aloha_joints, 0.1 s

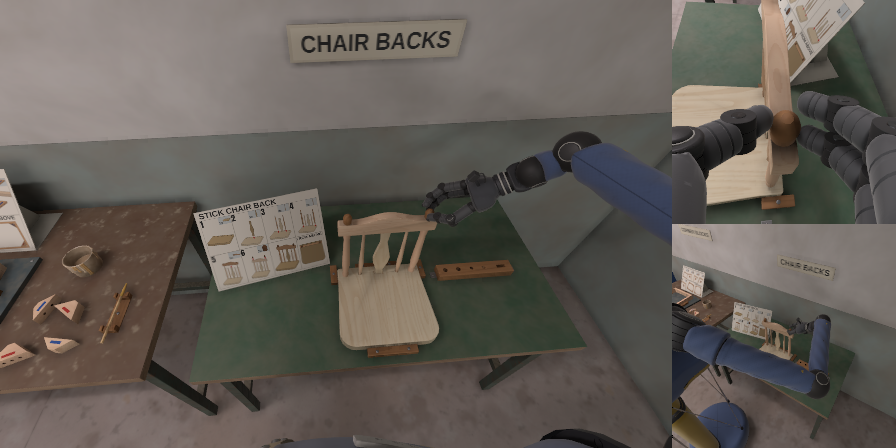R joints 42 62 -46 97 -63 24 121, 737 -310 351, 10 79 -60, 100 -8 5, 19, tips 0 -20 177, 15 20 178, -15 22 178. Torso joints 905. Base. Camera 134 -12 998, 66 -2 -75, -3 -100 -1
[0.731, 1.076, -0.803, 1.689, -1.098, 0.414, 2.109, 0.12, 0.000, -0.020, 0.177, 0.015, 0.020, 0.178, -0.015, 0.022, 0.178, 0.905, 0.000, 0.000, 0.000]

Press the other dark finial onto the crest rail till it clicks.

[0.748, 1.085, -0.820, 1.696, -1.090, 0.421, 2.121, 0.01, 0.000, -0.013, 0.174, 0.015, 0.016, 0.176, -0.015, 0.016, 0.176, 0.903, 0.000, 0.000, 0.000]
